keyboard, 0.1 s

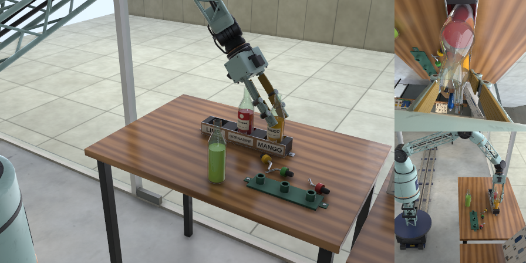R 263 614 1306, 49 76 -43, 66 0 75, 57. Base. Camera 747, 0 46 89, 100 1 0

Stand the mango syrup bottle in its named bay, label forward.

> x9
